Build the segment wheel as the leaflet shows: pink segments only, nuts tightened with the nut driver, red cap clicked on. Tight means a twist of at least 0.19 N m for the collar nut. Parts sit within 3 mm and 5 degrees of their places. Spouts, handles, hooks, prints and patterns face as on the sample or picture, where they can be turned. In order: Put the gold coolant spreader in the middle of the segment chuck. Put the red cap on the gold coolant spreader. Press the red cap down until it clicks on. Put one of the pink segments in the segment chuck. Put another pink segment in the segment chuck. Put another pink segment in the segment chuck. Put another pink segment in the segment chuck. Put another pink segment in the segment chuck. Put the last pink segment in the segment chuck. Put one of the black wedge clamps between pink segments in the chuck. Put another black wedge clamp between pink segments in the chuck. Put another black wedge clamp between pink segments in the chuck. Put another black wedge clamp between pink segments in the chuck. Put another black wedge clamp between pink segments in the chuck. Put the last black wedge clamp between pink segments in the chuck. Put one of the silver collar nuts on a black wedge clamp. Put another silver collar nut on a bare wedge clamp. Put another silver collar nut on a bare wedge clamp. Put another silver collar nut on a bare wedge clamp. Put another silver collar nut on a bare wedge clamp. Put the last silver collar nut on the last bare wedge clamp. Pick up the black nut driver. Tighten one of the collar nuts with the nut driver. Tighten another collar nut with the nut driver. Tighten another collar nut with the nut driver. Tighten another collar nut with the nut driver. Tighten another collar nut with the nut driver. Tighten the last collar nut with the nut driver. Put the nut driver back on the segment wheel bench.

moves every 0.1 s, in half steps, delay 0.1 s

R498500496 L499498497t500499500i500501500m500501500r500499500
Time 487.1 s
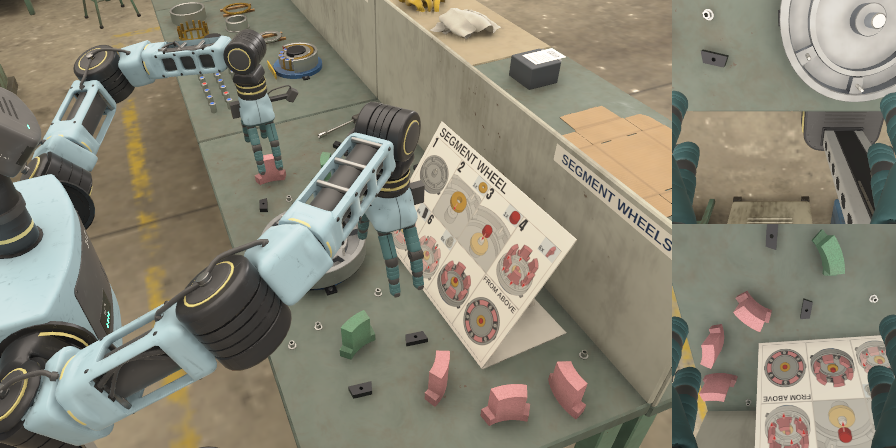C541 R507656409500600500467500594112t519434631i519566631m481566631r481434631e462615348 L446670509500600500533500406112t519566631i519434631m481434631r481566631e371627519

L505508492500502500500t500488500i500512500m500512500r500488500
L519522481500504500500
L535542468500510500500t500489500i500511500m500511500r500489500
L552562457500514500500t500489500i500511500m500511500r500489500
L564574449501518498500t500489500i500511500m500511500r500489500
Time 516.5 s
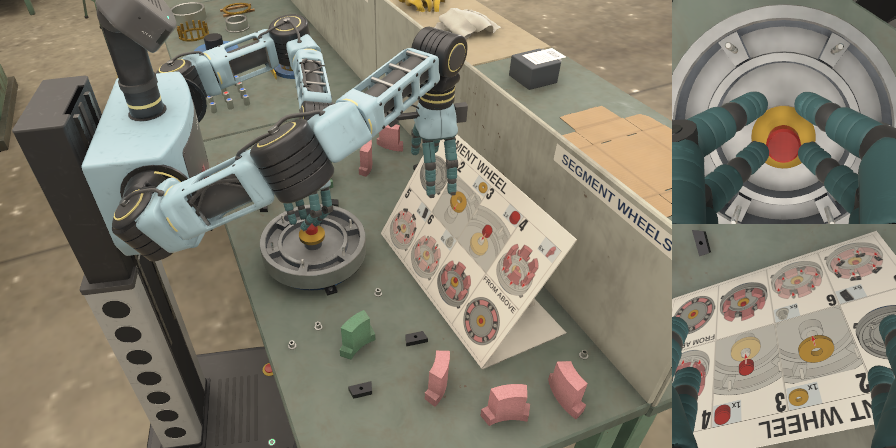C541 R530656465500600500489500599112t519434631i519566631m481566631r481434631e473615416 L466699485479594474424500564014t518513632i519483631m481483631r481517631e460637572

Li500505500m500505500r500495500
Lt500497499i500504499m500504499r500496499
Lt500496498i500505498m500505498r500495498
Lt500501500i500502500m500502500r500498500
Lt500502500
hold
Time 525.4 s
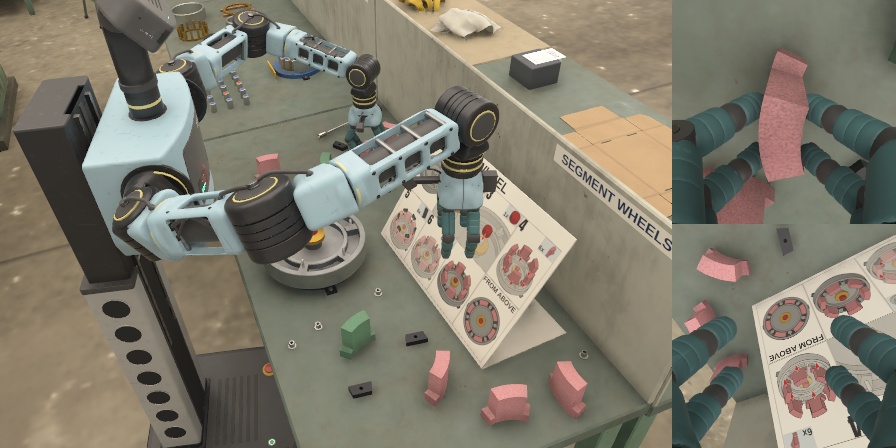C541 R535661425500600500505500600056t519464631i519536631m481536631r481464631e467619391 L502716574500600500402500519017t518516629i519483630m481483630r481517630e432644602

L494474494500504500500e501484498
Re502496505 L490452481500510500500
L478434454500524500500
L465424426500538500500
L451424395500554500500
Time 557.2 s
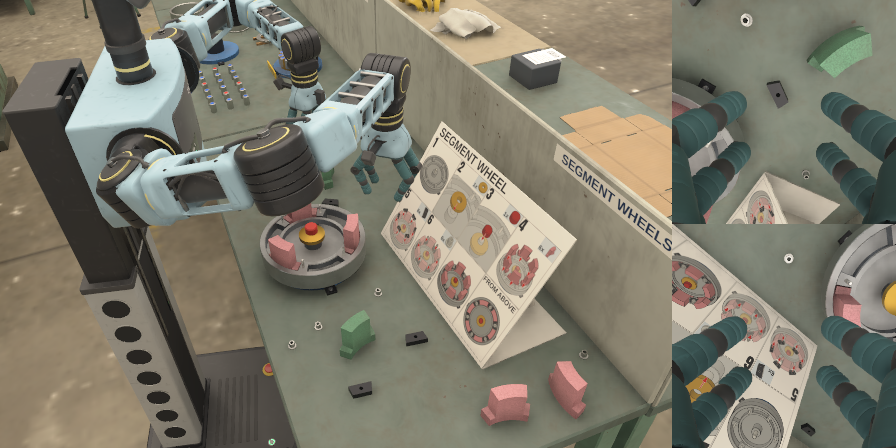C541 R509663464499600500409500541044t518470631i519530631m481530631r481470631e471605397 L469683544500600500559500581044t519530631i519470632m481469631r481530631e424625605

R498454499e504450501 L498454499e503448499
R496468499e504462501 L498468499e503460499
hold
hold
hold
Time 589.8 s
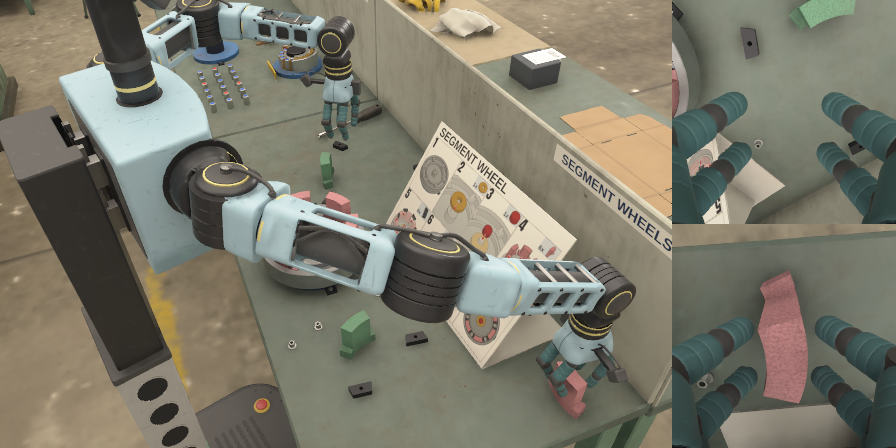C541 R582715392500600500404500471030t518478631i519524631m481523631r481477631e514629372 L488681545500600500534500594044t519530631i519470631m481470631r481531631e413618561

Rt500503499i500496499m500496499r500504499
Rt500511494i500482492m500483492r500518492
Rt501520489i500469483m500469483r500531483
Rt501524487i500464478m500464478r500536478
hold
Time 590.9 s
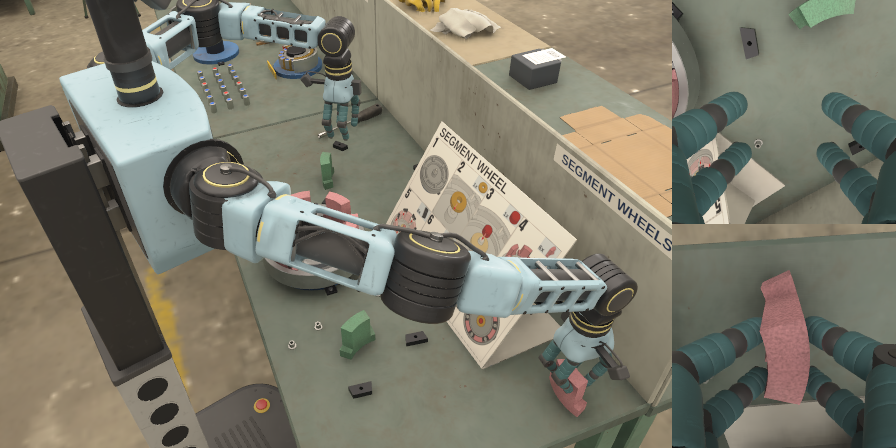C541 R581713392500600500405500470018t519484629i519518630m481517630r481483630e514627370 L488681545500600500534500594044t519530631i519470631m481470631r481531631e413618561

R430380527500468500500
R405382539500460500500
R383394551500454500500
R370408560500450500500
R362422568499446501500
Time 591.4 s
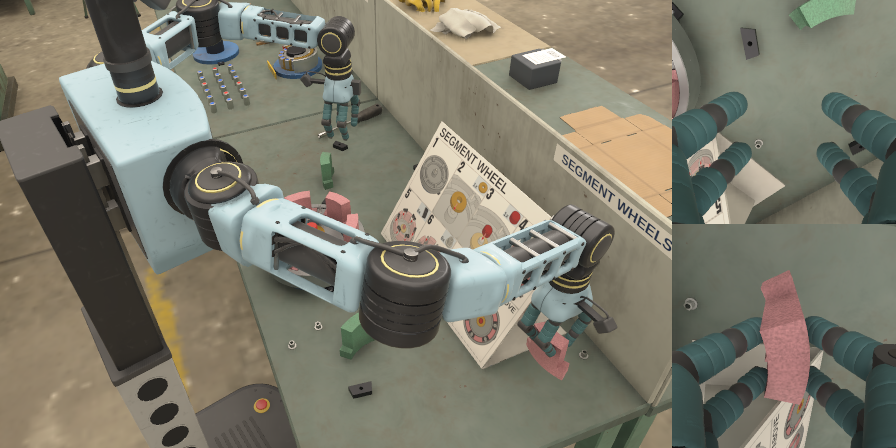C541 R569692398500600500413500450018t519484629i519518630m481517630r481483630e505620356 L488681545500600500534500594044t519530631i519470631m481470631r481531631e413618561

R357434572500444503500
R354444578500442503500
R353452582500440503500
R352460585500438503500
R354466589500438503500
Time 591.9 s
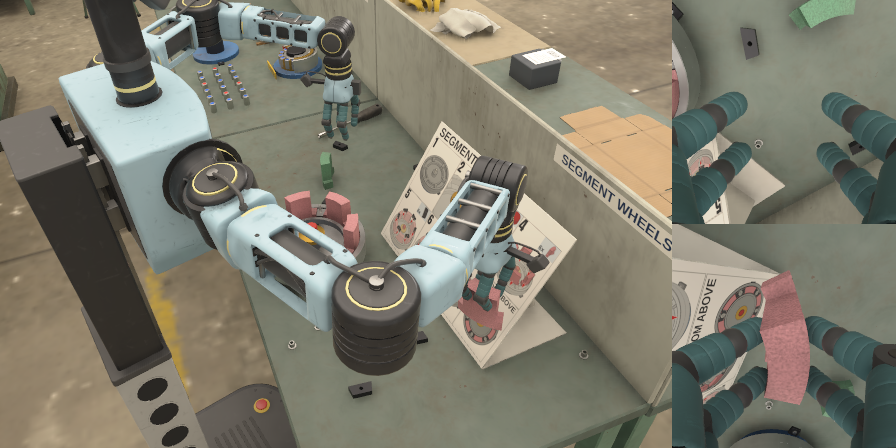C541 R542679412501600499437500422018t519484629i519518630m481517630r481483630e498620349 L488681545500600500534500594044t519530631i519470631m481470631r481531631e413618561

R354474592500438503500t500522490m500464478
R355478596501438501500
R358486599501438501500
R359490604500440503500e567456590
R362496607500442503500e573448617
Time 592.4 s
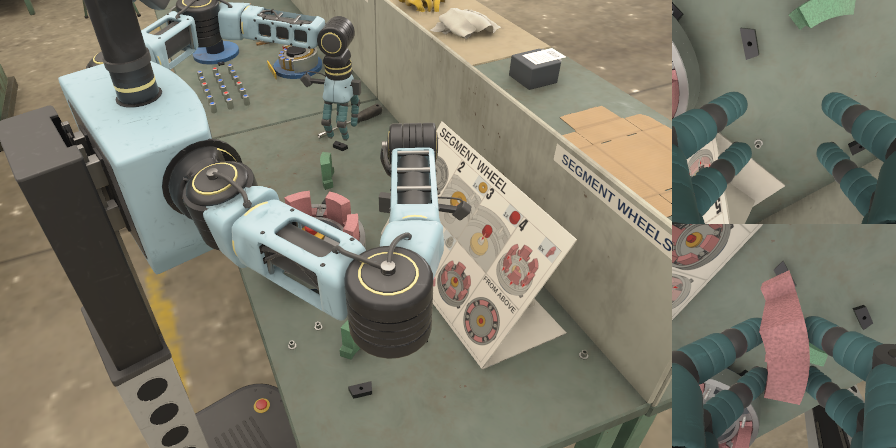C541 R515674430501600499474500404018t518484630i519518630m481517630r481483630e504618354 L488681545500600500534500594044t519530631i519470631m481470631r481531631e413618561

R367502610500444503500e571442644
R371512611500446503500e563456665
R374526614500448503500e553470680
R387544610501454501500
R401560602501458501500
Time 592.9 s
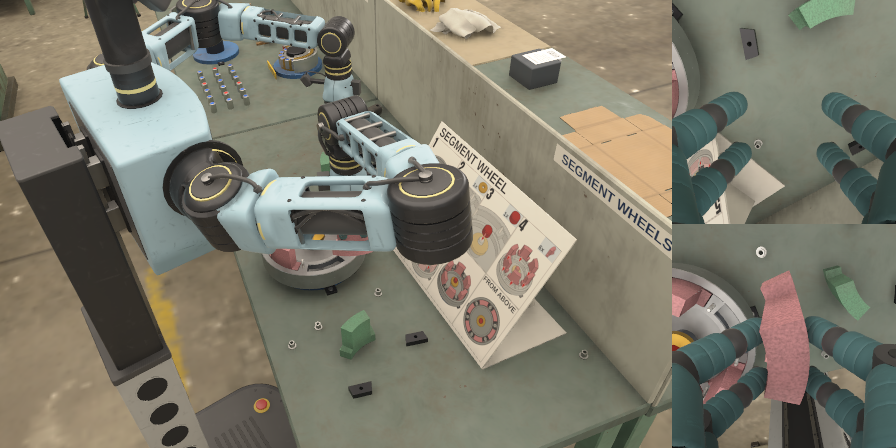C541 R490676451501600499511499401018t518484630i519518630m481517630r481483630e517609382 L488681545500600500534500594044t519530631i519470631m481470631r481531631e413618561

R428576578503466503500
R451584553503474503500
R472582529503484503500
R485570511
R491546503
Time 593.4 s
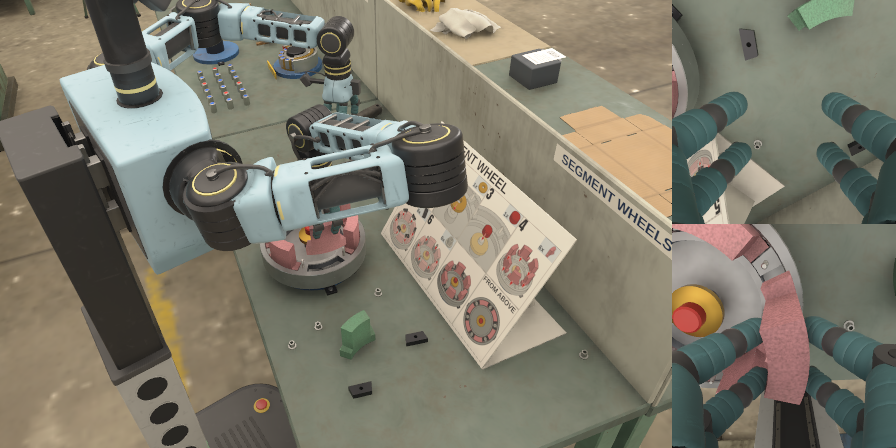C541 R477689466500600499532499405018t518484630i519518630m481517630r481483630e520614407 L488681545500600500534500594044t519530631i519470631m481470631r481531631e413618561

R494524500
hold
hold
hold
hold
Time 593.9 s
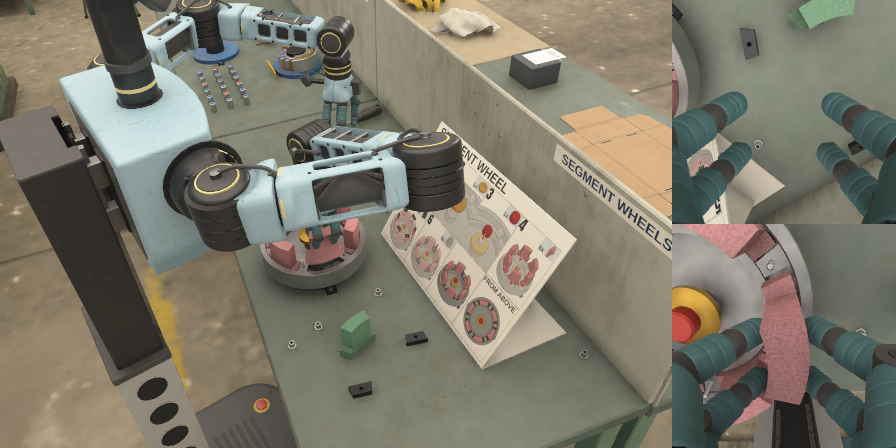C541 R476696467500600499534500406018t518484630i519518630m481517630r481483630e520617409 L488681545500600500534500594044t519530631i519470631m481470631r481531631e413618561

hold
hold
R500500497
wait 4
R499502499
R497506497500498497500
R497510497
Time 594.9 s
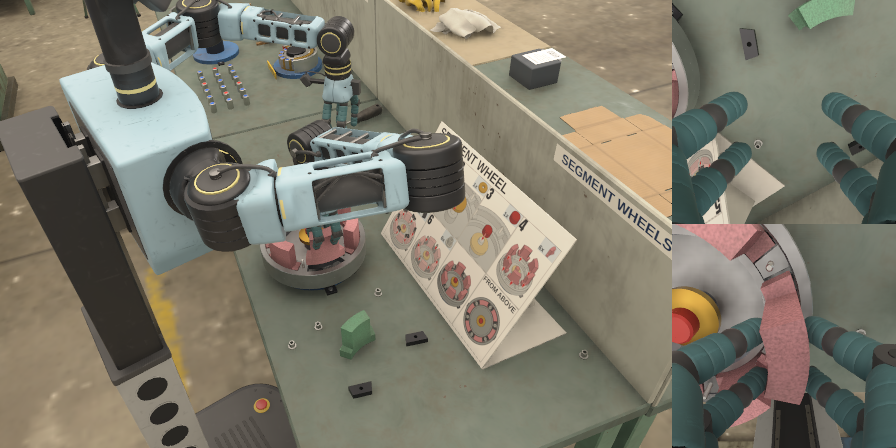C541 R477696466500600499534500406018t518484630i519518630m481517630r481483630e520617408 L488681545500600500534500594044t519530631i519470631m481470631r481531631e413618561

R497512497
R497512497
R497512497
R497512497
R499512499
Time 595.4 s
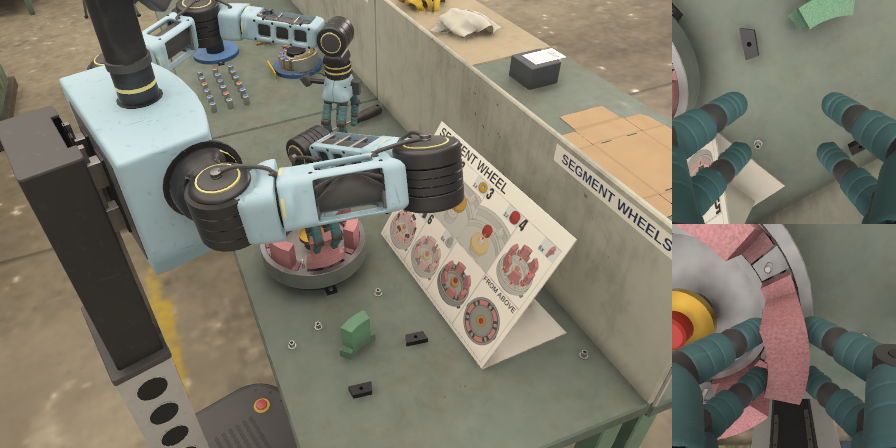C541 R476699466501600499534499406018t518484630i519518630m481517630r481483630e520619409 L488681545500600500534500594044t519530631i519470631m481470631r481531631e413618561

R499512499t500521490i500464477m500464477
R499512499
R499512499e498498507
R499512499e498502507
R500512497e500502503
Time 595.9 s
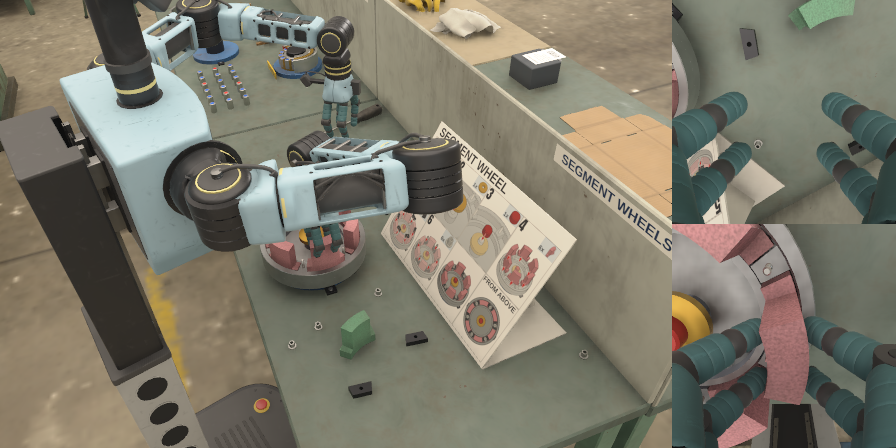C541 R476702466501600499535499406017t518484630i519517630m481517630r481483630e520620410 L488681545500600500534500594044t519530631i519470631m481470631r481531631e413618561

R499512499
R499512499
R499512499
R497512497
R497512497
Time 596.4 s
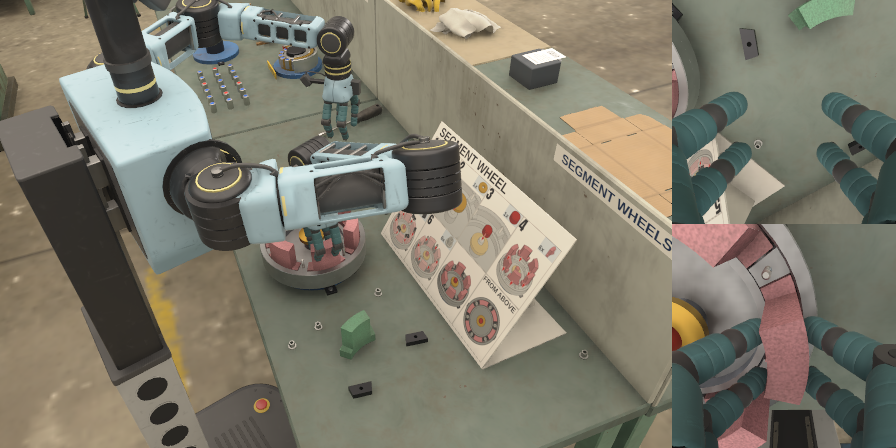C541 R476704466501600499534499406017t518484630i519517630m481517630r481483630e520621411 L488681545500600500534500594044t519530631i519470631m481470631r481531631e413618561

hold
R499498499
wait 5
R499500496t501519492i500467481m500467481r500532481
R499502496t500509497i500484493m500484493r500516493
Rt500499500i500501500m500501500r500499500
R499500499t500498500i500503500m500503500r500498500
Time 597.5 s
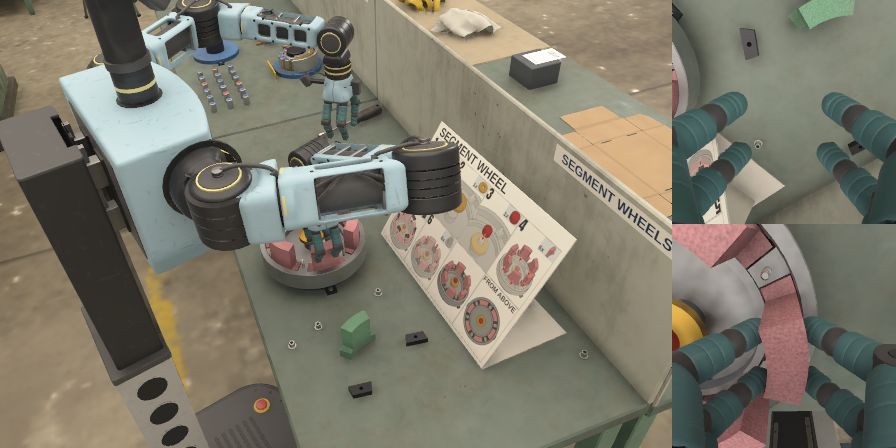C541 R476705466501600499534499406018t518483630i519517630m481517630r481483630e520621411 L488681545500600500534500594044t519530631i519470631m481470631r481531631e413618561

R499496499t500496500i500504500m500504500r500496500
R499490499t500490500i500510500m500511500r500489500
R500472497t500488500i500510500m500511500r500488500
R505450493500500497500t501492501i500508501m500508501r500492501
R521434478502502496500
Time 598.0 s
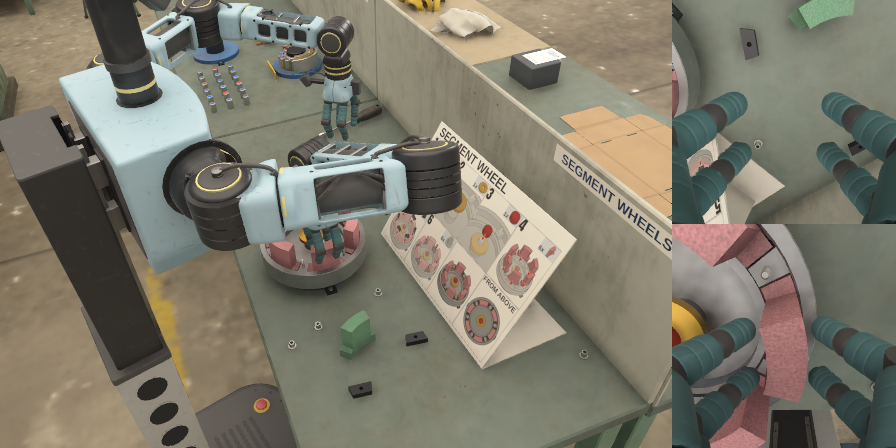C541 R476704466501600499534499406037t518473630i519526630m481526630r481473631e520621410 L488681545500600500534500594044t519530631i519470631m481470631r481531631e413618561

R544430459502506493500
R573452432503508489500
R597478413503510486500
R610506401505512485500
R614526397505514482500e469512352
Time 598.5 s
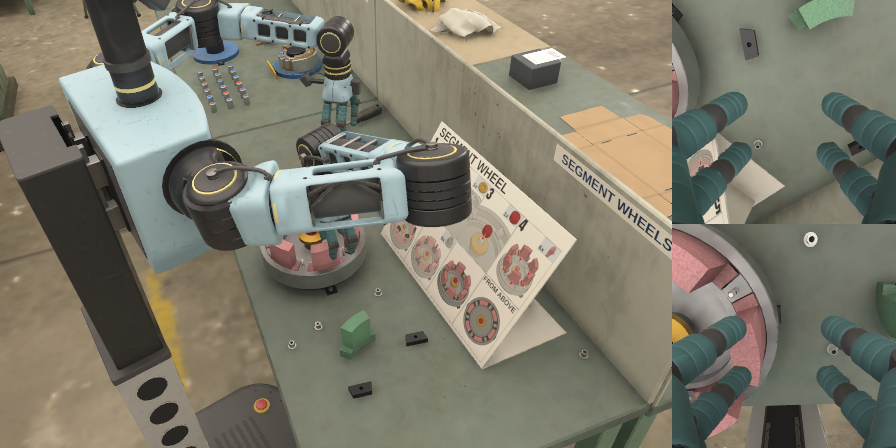C541 R486693458506600501531499405044t519470631i519530631m481530631r481470631e520615395 L488681545500600500534500594044t519530631i519470631m481470631r481531631e413618561

R613542398505514482500e459520358
R609552399504514480500e451534371
R604558403502514482500e448538388
R598560409501514483500e444540404
R587560420502512485500e451534423
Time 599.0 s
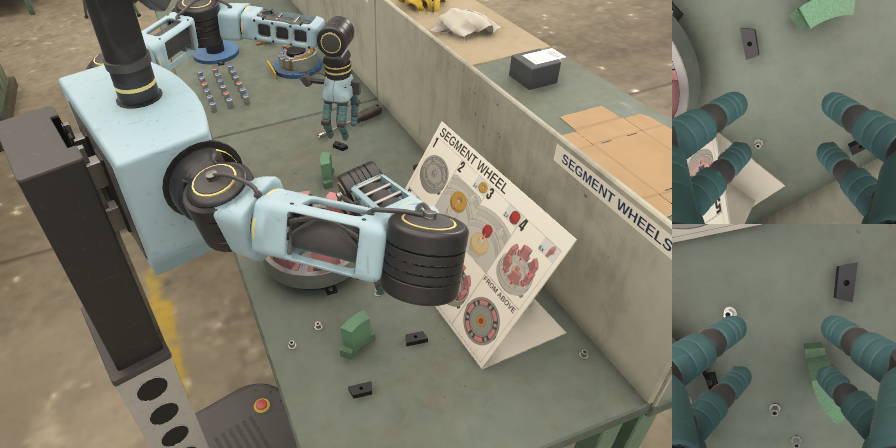C541 R508700439517598504522500402044t519470631i519530631m481530631r481470631e512619367 L488681545500600500534500594044t519530631i519470631m481470631r481531631e413618561

R573556429501508486500
R557550444500506489500
R543544458
R525530474
R512516486500502497500
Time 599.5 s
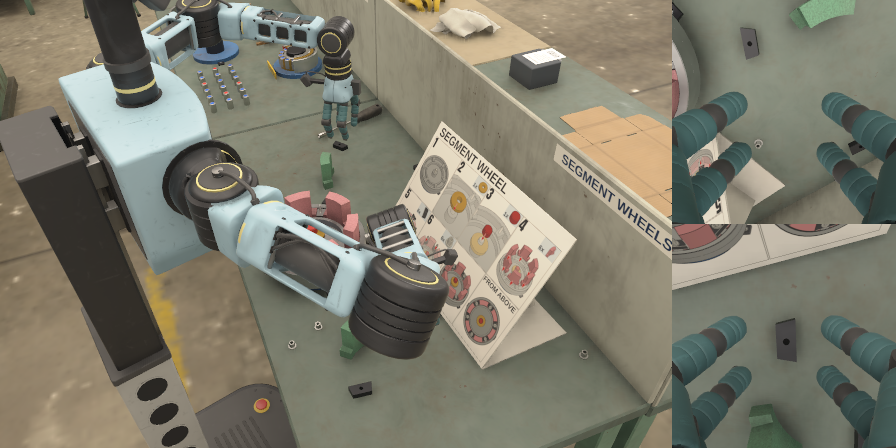C541 R523711427524597504516500401044t519470631i519530631m481530631r481470631e505624356 L488681545500600500534500594044t519530631i519470631m481470631r481531631e413618561

hold
hold
hold
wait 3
R497498503
hold
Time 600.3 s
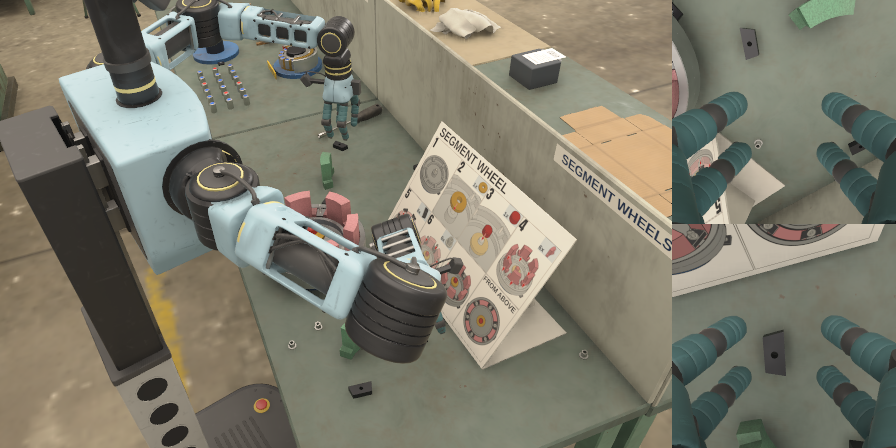C541 R525713425526597504516500401044t519470631i519530631m481530631r481470631e504624355 L488681545500600500534500594044t519530631i519470631m481470631r481531631e413618561

hold
hold
hold
R497512503500498500500t500505500i500495500m500495500r500506500
R495526507500496500500
R495542510500494500500t500505500i500495500m500495500
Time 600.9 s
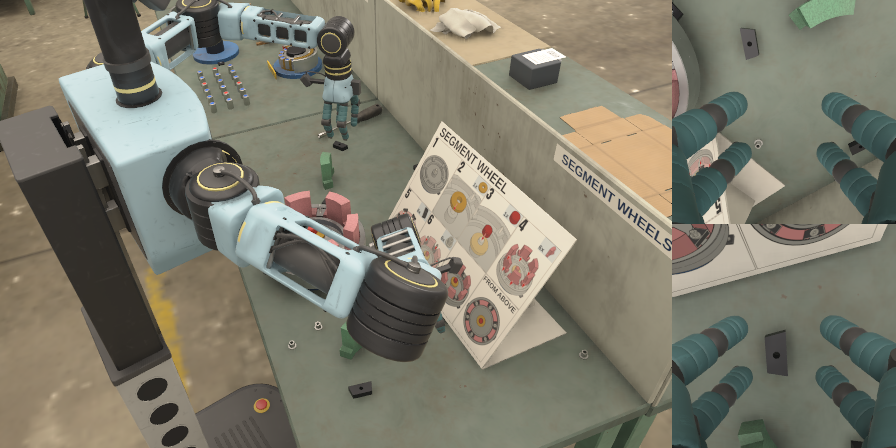C541 R525714425526597504516500401040t519472631i519529631m481528631r481472631e505624356 L488681545500600500534500594044t519530631i519470631m481470631r481531631e413618561

R495550513500492500500t500501500m500498500
R495550510t500504499i500494498m500494498r500506498e517520528
R494548505500496500500t500501500i500499500m500499500r500501500e513522523
R496538504t500503500i500495499m500495499r500506499
R497530500t500499500i500501500m500501500r500499500
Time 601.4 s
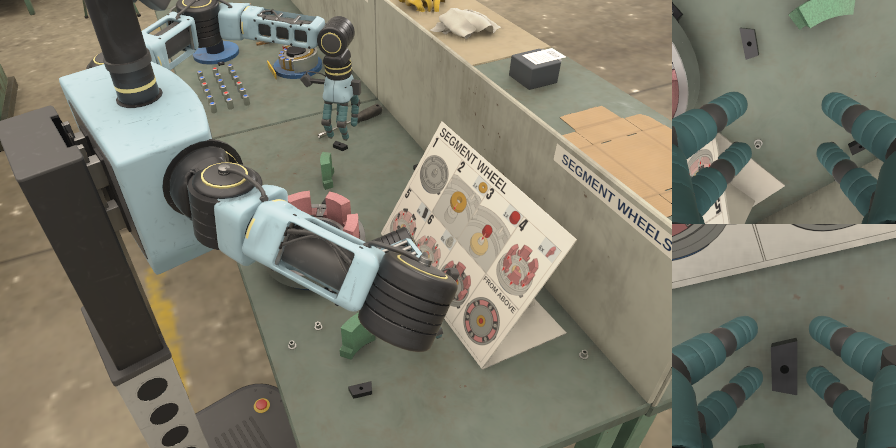C541 R524723427525597505520500402030t519477631i519523631m481523631r481477631e508627361 L488681545500600500534500594044t519530631i519470631m481470631r481531631e413618561

Rt500503499i500495499m500495499r500505499
Rt499500500i500501500m500501500r500499500
Ri500501501m500501501
Rt500499501i500502501m500502501
hold
hold
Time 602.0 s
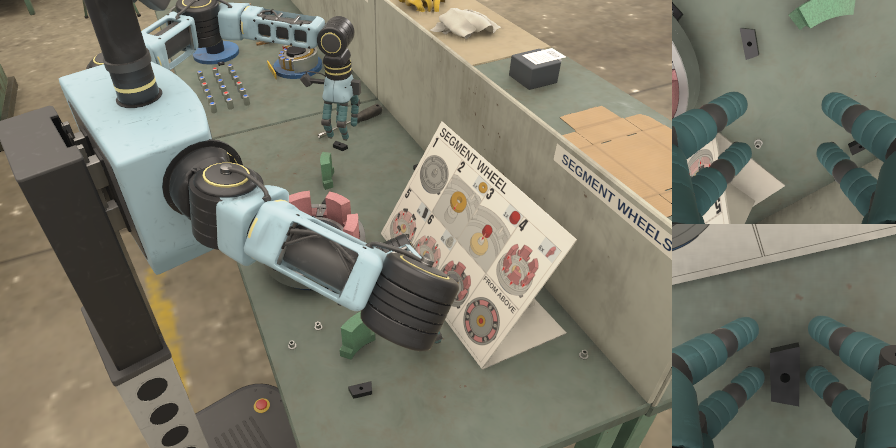C541 R524726427525597505520500402029t518477631i519523631m481523631r481478631e509629362 L488681545500600500534500594044t519530631i519470631m481470631r481531631e413618561

R497500500t500511500i500489500m500489500r500510501
Rt500507498i500490497m500490497r500509498
R497502500t500504500i500496500m500496500r500503500
Rt500503500i500497500m500499500r500502500
Rt500511497i500485495m500483494r500517494
Rt500520490i500471484m500469484r500531484
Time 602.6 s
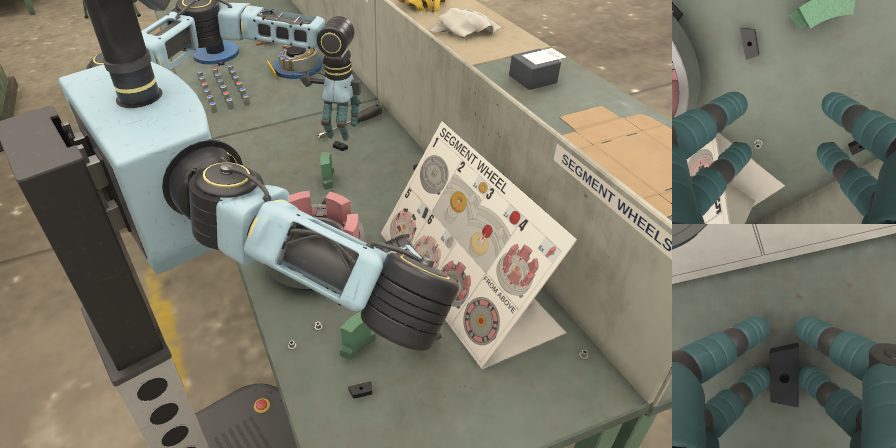C541 R524727427525597505520500402015t519484631i519515631m481517631r481483631e509629362 L488681545500600500534500594044t519530631i519470631m481470631r481531631e413618561

Rt500522487i500467478m500463477r500537477
Rt500513492i500480487m500468481r500532481
Rt500506496i500489493m500475487r500525487
Rt500499500i500498498m500484493r500516493
Rt500494503i500508503m500494498r500506498
Rt500492503i500510504m500497499r500504499
Rt500494502i500509503m500496499r500504499
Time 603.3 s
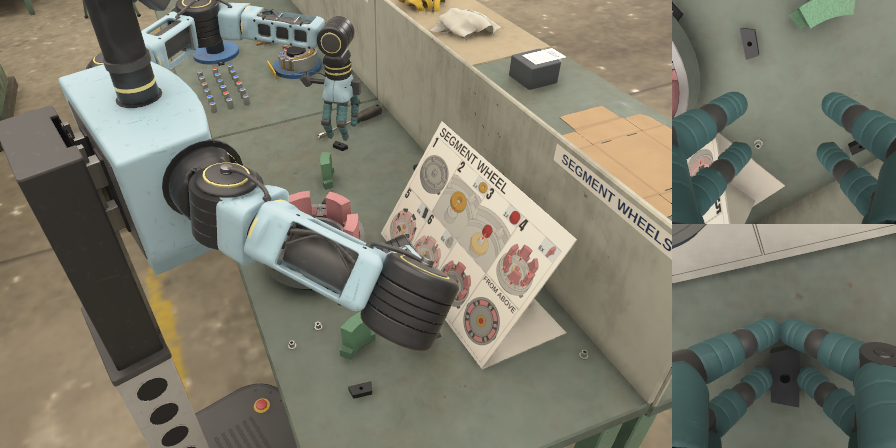C541 R524727427525597505520500402001t519490629i519507627m481516631r481485631e509629362 L488681545500600500534500594044t519530631i519470631m481470631r481531631e413618561

Rt500505497i500493496m500483493r500517493
Rt500516492i500478487m500471484r500529484
Ri500477487m500463476r500537476
Rt500476505i500516505
Ri500515505m500464477
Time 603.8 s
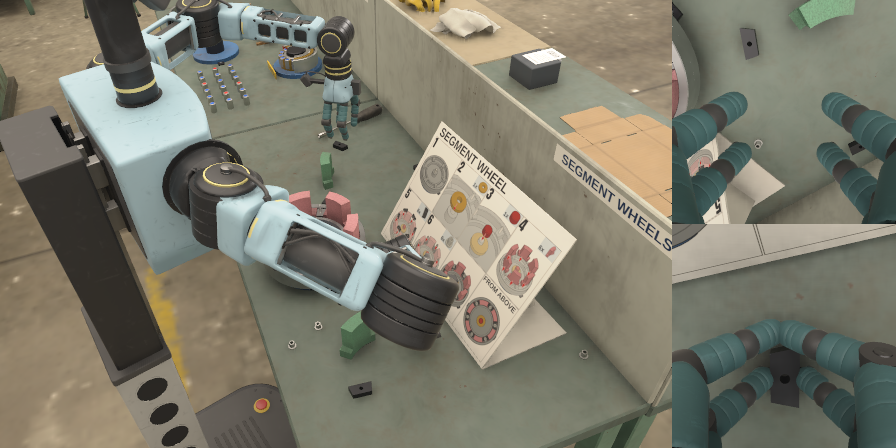C541 R524727427525597505520500402000t519492627i519503625m481515630r481486630e509629362 L488681545500600500534500594044t519530631i519470631m481470631r481531631e413618561

Rt500476504
Rt500483500i500515504
Ri500515503
Ri500514502
Ri500512500
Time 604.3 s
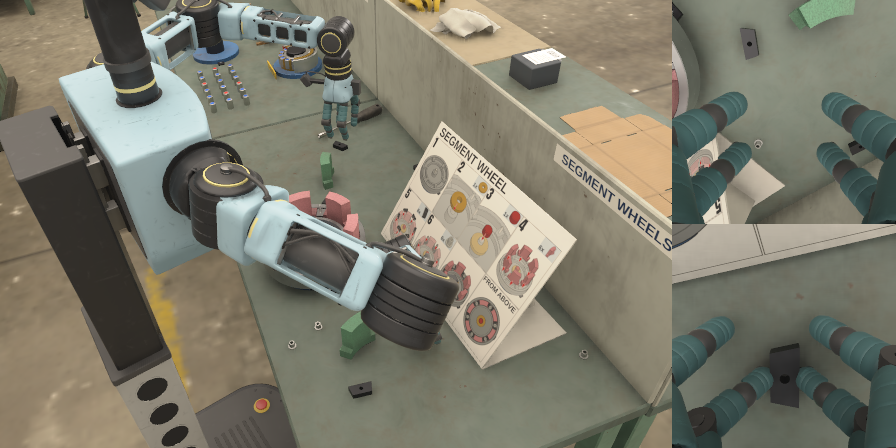C541 R524727427525597505520500402048t519462631i519525632m481515630r481486631e509629362 L488681545500600500534500594044t519530631i519470631m481470631r481531631e413618561

hold
hold
hold
R496474504500496500500
R491446511500492500500
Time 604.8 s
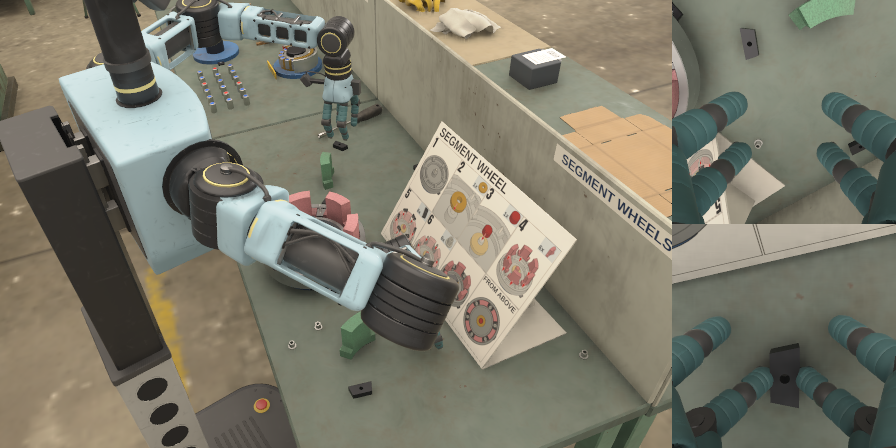C541 R524727427525597505520500402058t519460631i519535631m481515630r481486631e509629362 L488681545500600500534500594044t519530631i519470631m481470631r481531631e413618561

R476418533500484500500
R457404559500474500500
R437398585500462500500
R424400603500454500500
R416406616500448500500e548474587
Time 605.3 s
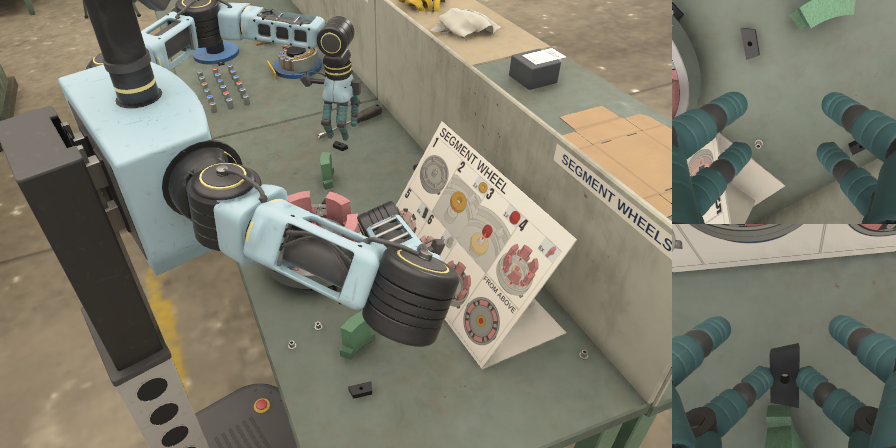C541 R517711437524597509535500406058t519460631i519535631m481515630r481486630e509626362 L488681545500600500534500594044t519530631i519470631m481470631r481531631e413618561

R409414622500446500500
R408424624500446500500
R408434621500450500500
R414452613500456500500
R424468600501464501500
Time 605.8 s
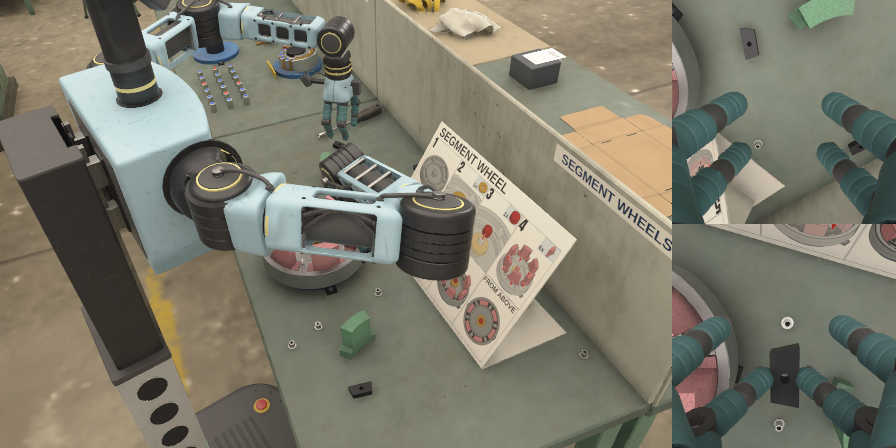C541 R501695461520597516565499424058t519460631i519535631m481515630r481486631e518622382 L488681545500600500534500594044t519530631i519470631m481470631r481531631e413618561

R439492578501472501500
R455512558501480501500e504502572
R473516533e500506547
hold
hold
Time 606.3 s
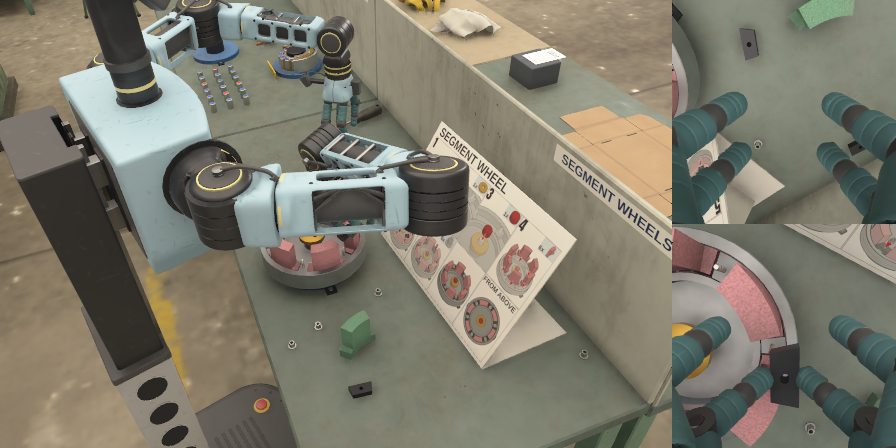C541 R491695474517597519576499435058t519460631i519535631m481515630r481486631e521621401 L488681545500600500534500594044t519530631i519470631m481470631r481531631e413618561

R497502500
hold
hold
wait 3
R499498496
hold
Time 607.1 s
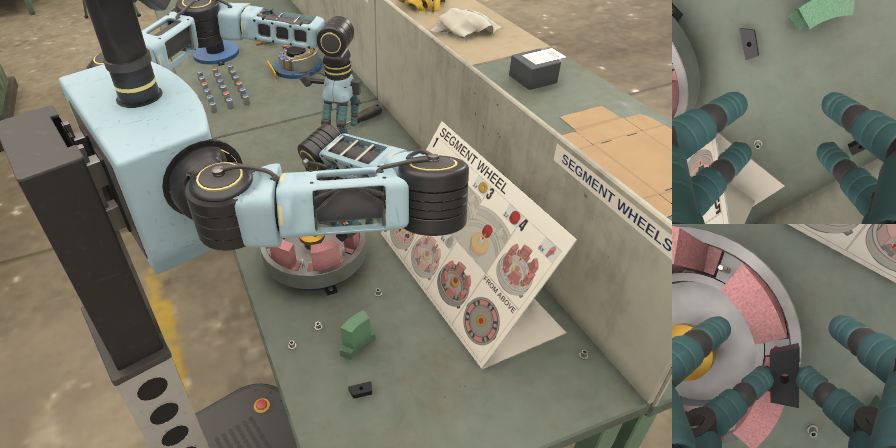C541 R491695475517597519576500435058t519460631i519535631m481515630r481486630e520622402 L488681545500600500534500594044t519530631i519470631m481470631r481531631e413618561

hold
hold
hold
R500502500
R500506500
R499510501501498499500
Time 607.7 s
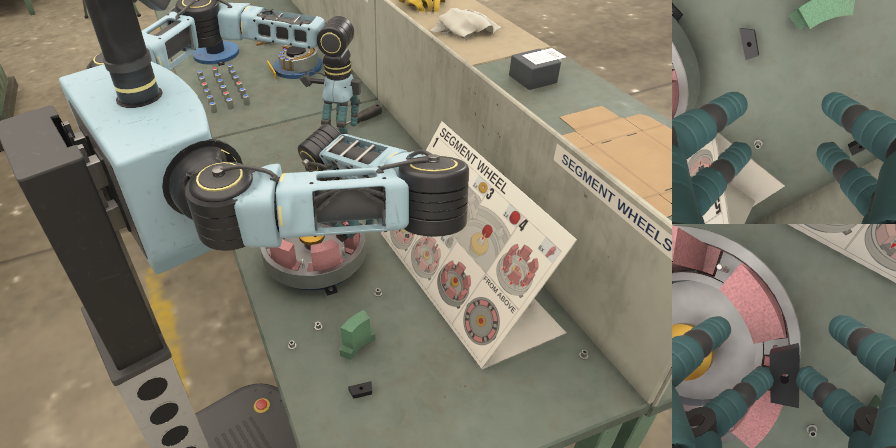C541 R491696475517597519576500435058t519460631i519535631m481515630r481486631e520622401 L488681545500600500534500594044t519530631i519470631m481470631r481531631e413618561

R499512501
R497514500
R499514499503498500500
R499516499
R499514499
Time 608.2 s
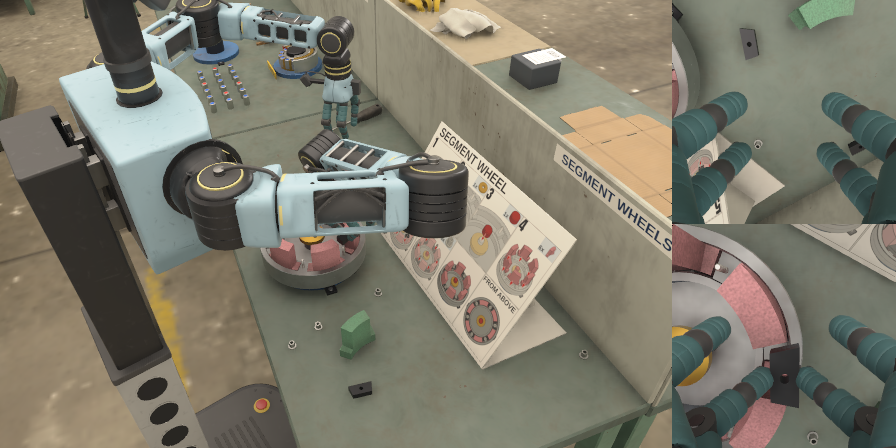C541 R491698475517596520577500436058t519460631i519535631m481515630r481486631e520623402 L488681545500600500534500594044t519530631i519470631m481470631r481531631e413618561

R499514499
R496514498
R496514498
R496514501
R494512503
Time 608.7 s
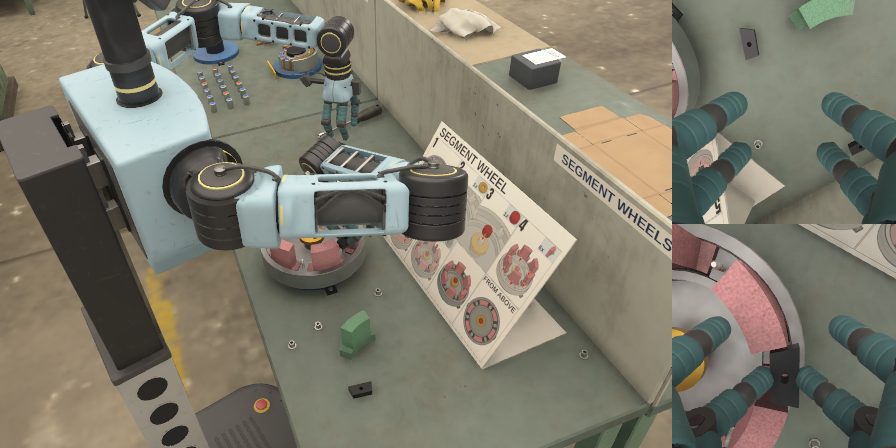C541 R490701475517596521577500436058t519460631i519535631m481515630r481486631e520625402 L488681545500600500534500594044t519530631i519470631m481470631r481531631e413618561

R493512504
R491512505
R491512503
R493514501
R494514500
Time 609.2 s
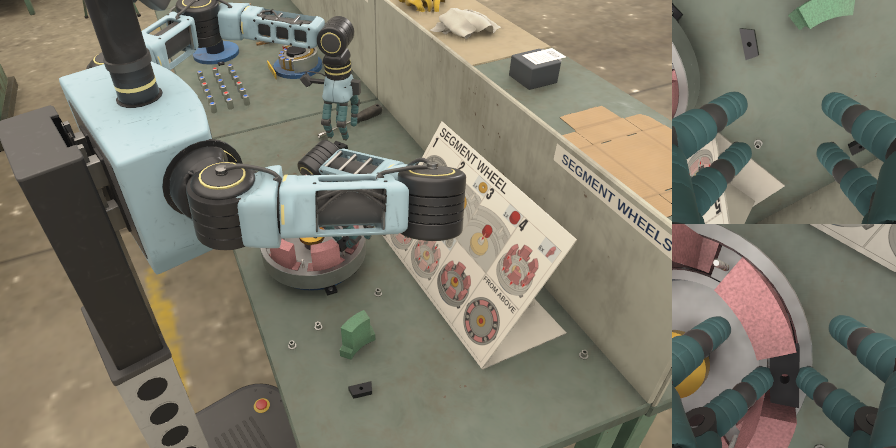C541 R489704476517596521577500436058t519460631i519535631m481515630r481486631e520627404 L488681545500600500534500594044t519530631i519470631m481470631r481531631e413618561

R497514500
R499514499
R499514499
R499514499
R499514499
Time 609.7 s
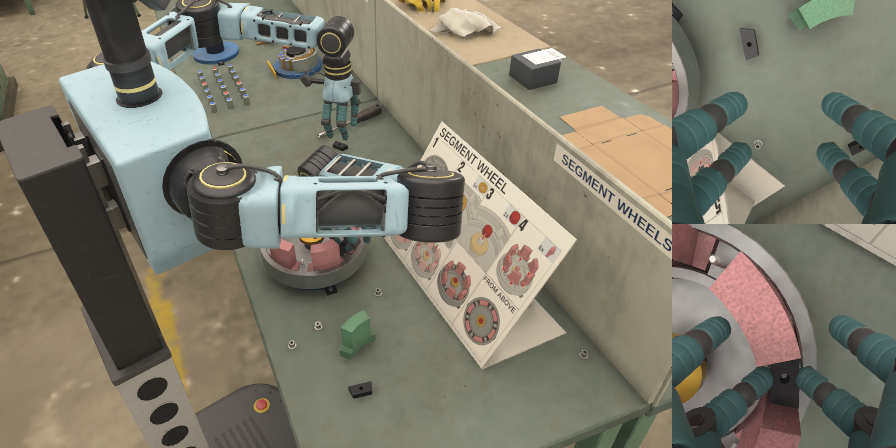C541 R489707476517596521577500436058t519460631i519535631m481515630r481486631e520628405 L488681545500600500534500594044t519530631i519470631m481470631r481531631e413618561

R499514499
R499514499
R499516499
R499512499
R499508499
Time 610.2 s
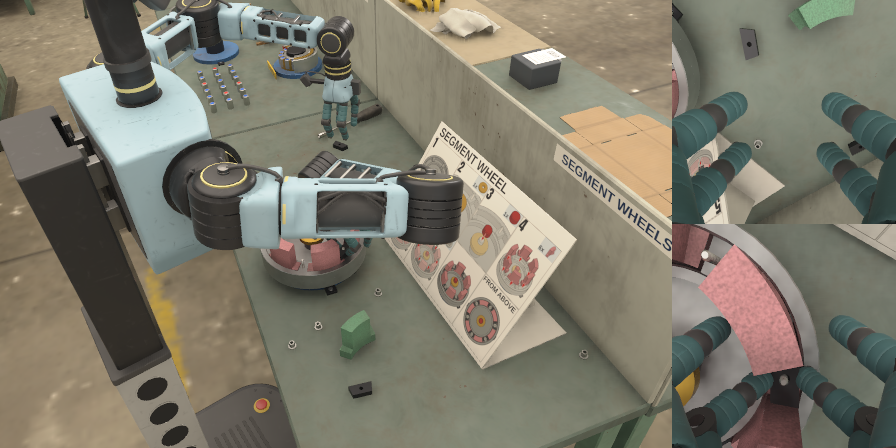C541 R489710476517596521577500436058t519460631i519535631m481515630r481486631e520630405 L488681545500600500534500594044t519530631i519470631m481470631r481531631e413618561

hold
R499498499
hold
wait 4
R499500499i500504500m500469482r500532481 L490518493501500504500i500499500m500499500
R499502499i500502500m500486494r500514494 L482538489504498507500
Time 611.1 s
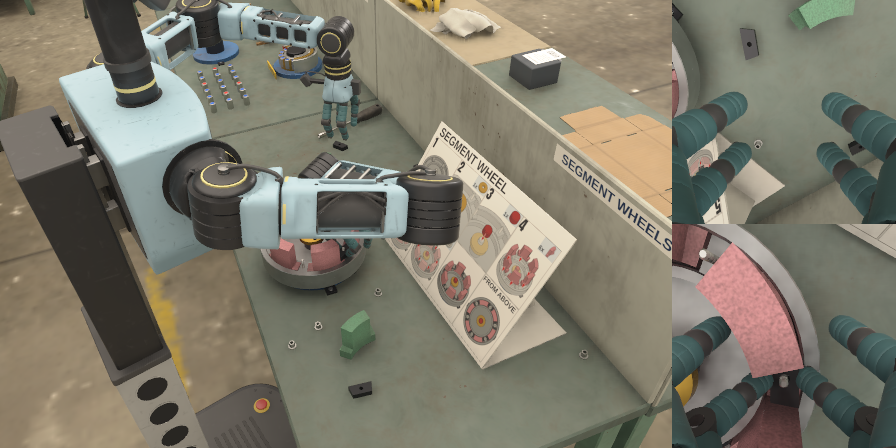C541 R489710476517596521577500436058t519460631i519535631m481515630r481486631e520630405 L488681545500600500534500594044t519530631i519470631m481470631r481531631e413618561

Rt500499500i500501500m500501500r500499500 L470566482505498514500
R499498499t500497500i500501500m500503500r500497500 L463586477506496519500
R500496497t500495500i500504500m500505500r500496500 L459602473508496523500
R500490497t500492500i500507500m500521501r500481500 L454608471508496526500
R494468497t500497500i500503500m500526500r500474499 L459602473509496524500e533536480
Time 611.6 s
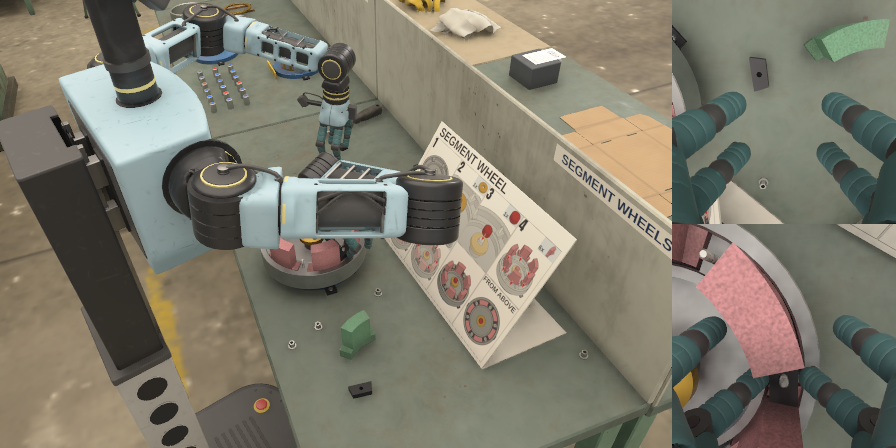C541 R489710476517596521577500436065t519457631i519539631m481519630r481481631e520630405 L482695542489599503532500595044t519530631i519469631m481469631r481531631e415623560

R490442493500502500500t500502500m500520500r500480500 L461590476508498520500
R499408484499508501500t500505500 L467574479506498516500
R518386472496514504500m500503500 L471558483504498513500
R562390459491528508500 L481538488
R604410447488540511500t500501500
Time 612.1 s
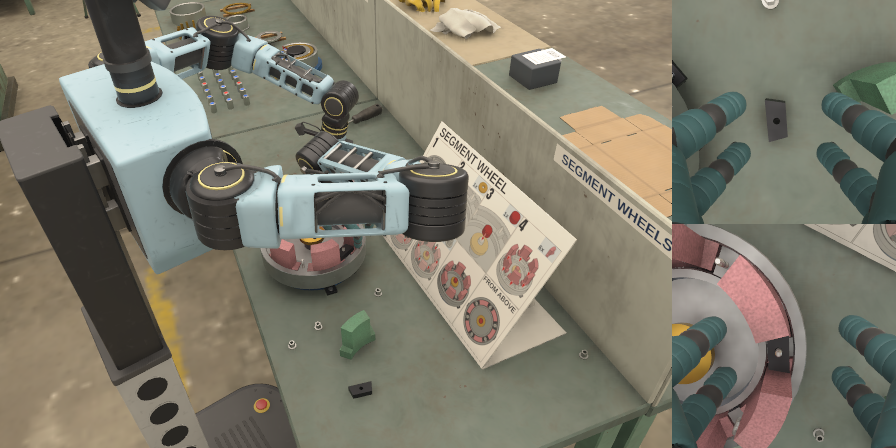C541 R490696474517597520574501433067t519458631i519541631m481541631r481459631e520625402 L475711538476597507530500595044t519530631i519469631m481469631r481531631e420630557

R638434437485550516500
R656450429485556519500
R659458421486558521500
R653460415486558521500e482484427
R641462413489552518500e482484443
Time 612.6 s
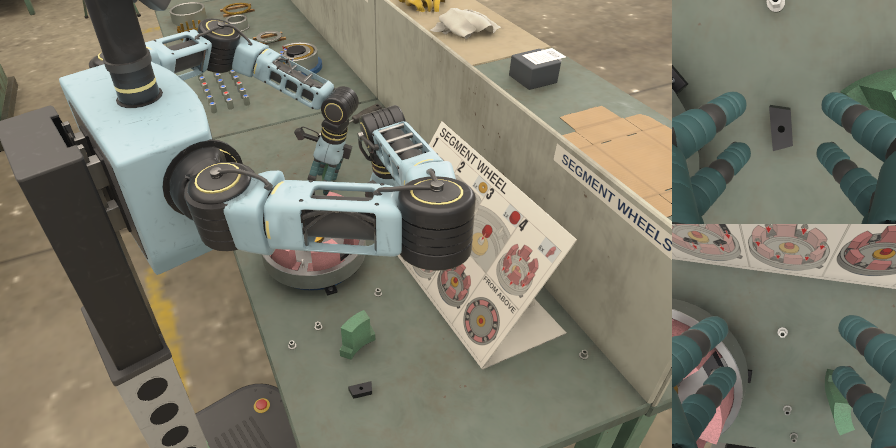C541 R517684461509599506548501412066t519459631i519541631m481541631r481459631e519618384 L474713537475597507530501595044t519530631i519469631m481469631r481531631e421631556

R625466417491544517500
R605480428494532511500
R586494442495522507500
R557500461
hold
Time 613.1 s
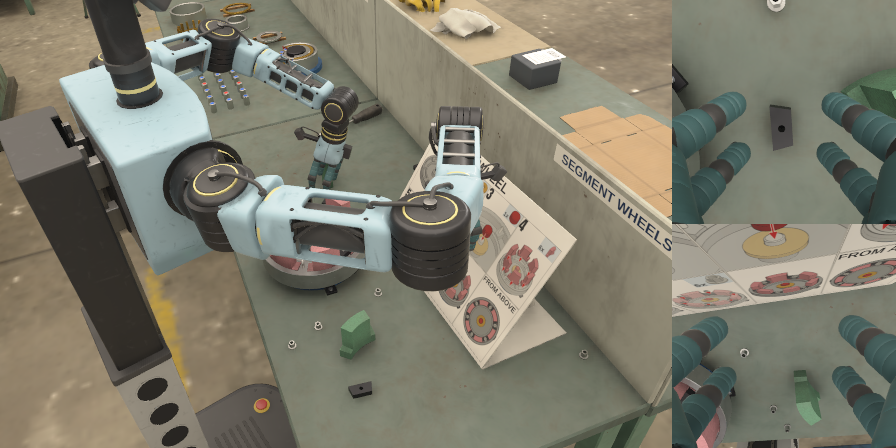C541 R539680447500600500525500403066t519459631i519541631m481541631r481459631e516617374 L474713537475597507530500595044t519530631i519469631m481469631r481531631e421631556

R512500492
hold
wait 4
R496498501
hold
hold
